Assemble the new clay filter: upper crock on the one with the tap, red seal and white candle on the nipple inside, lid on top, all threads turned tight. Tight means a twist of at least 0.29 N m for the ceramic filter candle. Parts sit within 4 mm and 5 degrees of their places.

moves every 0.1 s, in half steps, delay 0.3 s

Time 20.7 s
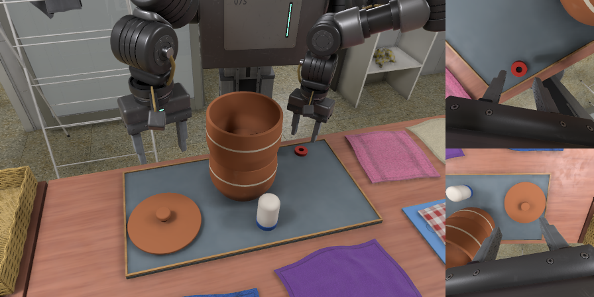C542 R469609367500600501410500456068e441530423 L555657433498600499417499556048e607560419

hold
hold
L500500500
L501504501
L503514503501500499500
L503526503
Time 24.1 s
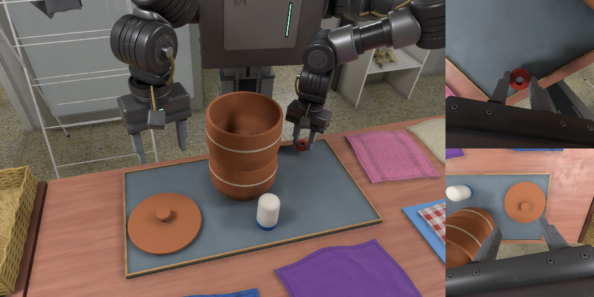C542 R469608367500600500410500456068e441530423 L555658433500600500417500556032e607559419

L497380500501514499500e521402552
L489382494501516499500e514416551
R500500500 L479382487500516500500e504422550
L463394477500516500500e484434541
L448404467500516500500e460444531
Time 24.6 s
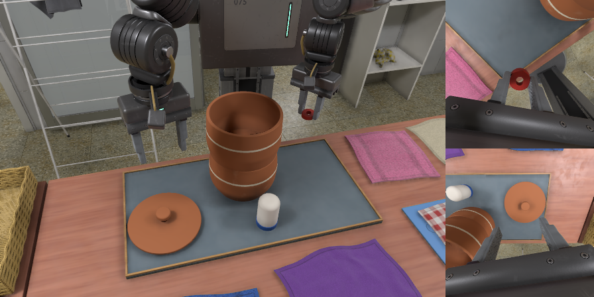C542 R469608367500600500410500456068e441530423 L554629433500600500423500564032e611535431

L428422456501516499500e433458518
L415442446501514499500e415472508
L405466439500514500500e401486500
L400482436500514500500
L401500438500516500500
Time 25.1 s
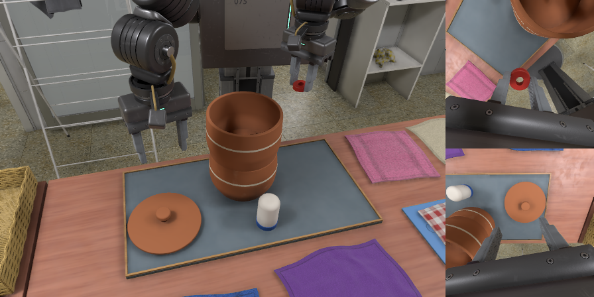C542 R470608367500600500410500456068e441530423 L540607424500600500433500574032e600523438

L403520439499516501500
L414548445499516501500
L429574455499514501500
L455592469499514501500
L476596482499512501500
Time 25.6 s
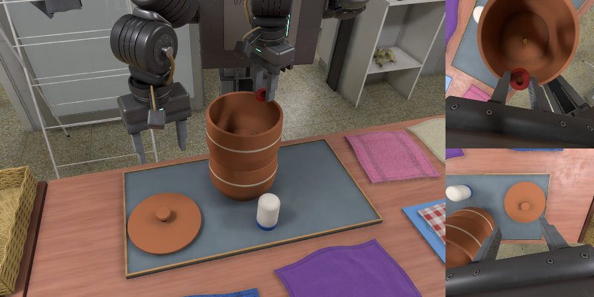C542 R469608367500600500410500456068e441530423 L516608409500600501443500582032e573526436

L493576493497508500500
L499548499497504500500
L501524501
L500508503500502500500
hold
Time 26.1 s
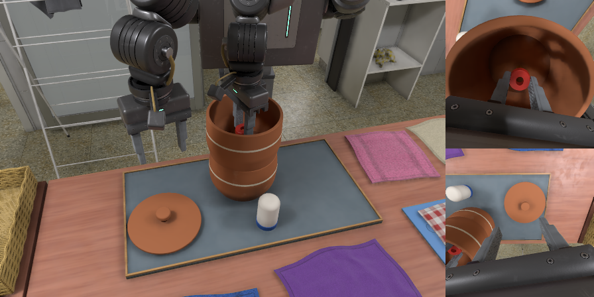C542 R470609367500600500410500456068e441530423 L510627404500600500450500587032e565538430

hold
hold
L503508500
L503516500
L503520500
L500520500
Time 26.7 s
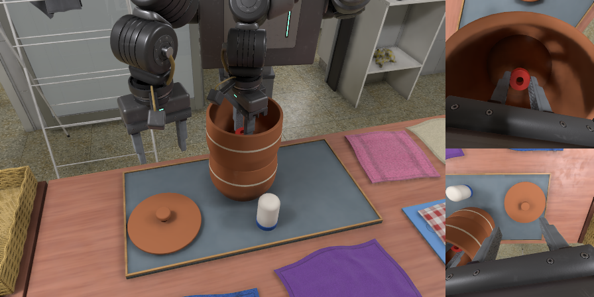C542 R469608367500600500410500456068e441530423 L510629405500600500451500587032e565539429

L500520500
L500518500
L501518501
L501518501
L500518500
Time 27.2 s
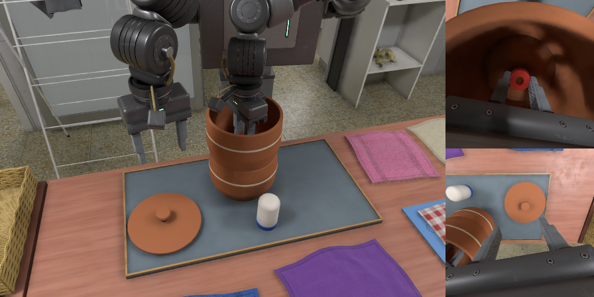C542 R469609367500600500410500456068e441530423 L510634404500600500451500587032e565542428

L500514500
L500508500
hold
hold
L500500500500500500513
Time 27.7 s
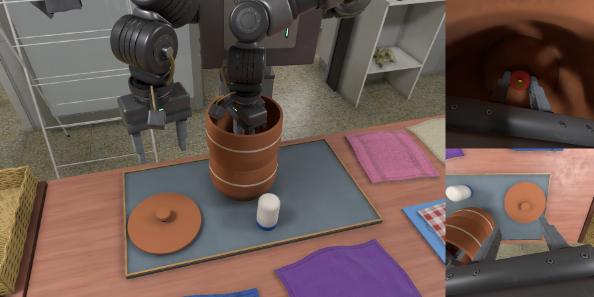C542 R469609367500600500410500456068e441530423 L510637404500600500451500587032e564545426

hold
hold
hold
L501498501
L500488500499500507500
L499474499494502514500
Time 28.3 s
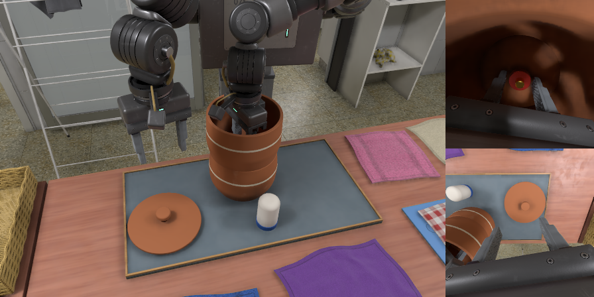C542 R469609367500600500410500456068e441530423 L510638404500600500451500587045e564545426

L494456497489502523500
R504500501 L494444497486504531500
R513504501 L494436497484504535500e592470502
R527510501 L499434499484506535500
R551518500 L503434500484506535500
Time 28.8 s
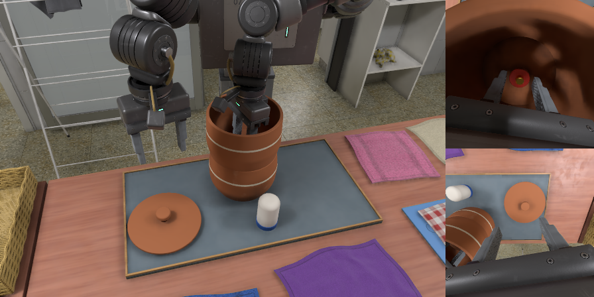C542 R469609367500600500410500456068e441530423 L509631404490599495452500588045e576541426

R572526499 L510436504484506535500
R593534497500502500500 L521442507484504535500
R603540499 L530448510484504535469
R609540499 L538456513484504535500
R607540500499502501500 L544462516484506535500
